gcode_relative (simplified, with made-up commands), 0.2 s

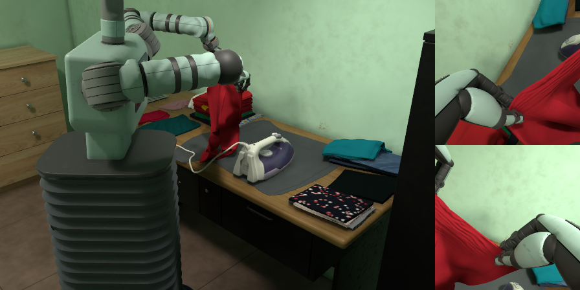R 384 321 295, -3 50 -86, 81 52 28, 0, tips 13 36 105, 19 45 106, 3 42 105. L 316 467 306, -11 -11 -99, -89 -42 15, 0, tips 15 -30 106, 18 -45 106, 2 -41 107. Camera 331 -1213 788, -2 91 -42, 100 2 -1

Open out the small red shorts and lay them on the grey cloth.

T2 G91 G1 X-1.4 Y1.5 Z-0.3 A0.1 B-0.3 C-0.4 S0.0
